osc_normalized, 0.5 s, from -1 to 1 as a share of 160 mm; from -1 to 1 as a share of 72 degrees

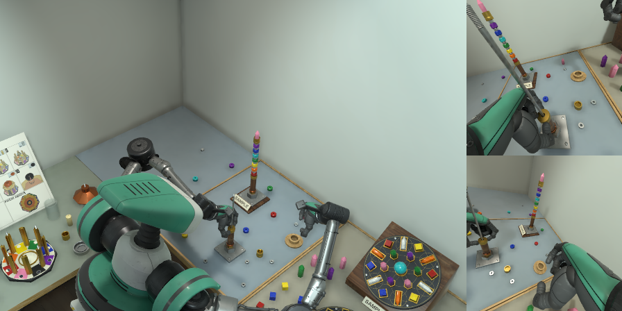R 585 -195 966, -22 22 -95, 70 71 0, 24, tips 17 20 106, 17 74 108, 6 44 74, -10 40 66, -21 40 59. L 460 4 865, 10 -30 -95, -94 -35 1, 13, tips 17 -27 106, 18 -65 108, 6 -44 74, -10 -40 66, -21 -39 59. Base. Camera -414 -885 2257, 54 55 -64, 74 -68 4

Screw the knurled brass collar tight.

[0.000, 0.000, 0.000, 0.000, 0.000, 0.000, 0.49, 0.000, 0.000, 0.000, 0.000, 0.000, 0.000, 0.000, 0.000, 0.000, 0.000, 0.000, 0.000, 0.000, 0.000, 0.000, -0.017, -0.008, -0.001, -0.006, -0.002, -0.529, 1.00, 0.000, -0.036, -0.015, 0.007, 0.027, -0.018, 0.000, 0.001, -0.018, 0.000, 0.001, -0.024, -0.001, -0.001, -0.019, 0.000, 0.000, 0.000]
